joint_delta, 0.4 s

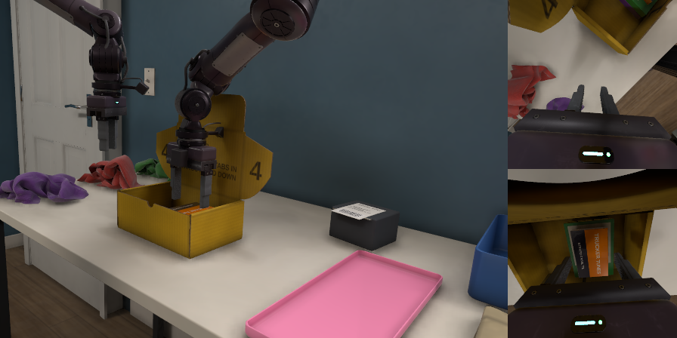R joints 55 1 -97 66 -67 -29 151, 381 58 91, 0 0 -100, 0 -100 0, 81. L joints 62 73 -97 115 -62 -21 68, 335 310 181, 0 0 -100, -86 -51 0, 30. Torso joints 946. Base. Camera -201 -568 330, 78 60 -19, 62 -78 6

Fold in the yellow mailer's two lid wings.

R567525537620387522614500 L500500500500501500499500 B500500500
